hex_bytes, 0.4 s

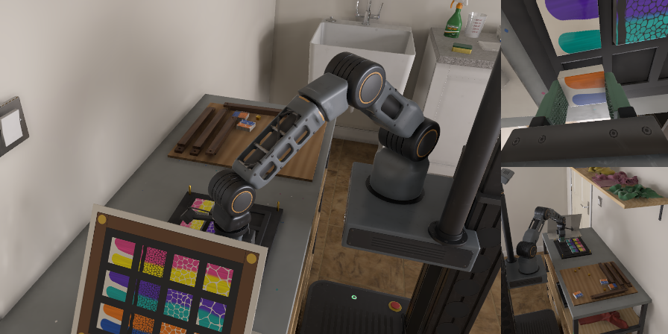R -17 684 683, 0 100 0, 24 0 97, 51. Base. Camera 737, 2 54 84, 100 -4 0

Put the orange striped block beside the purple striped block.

7FF7FE8508008008008F3800800800
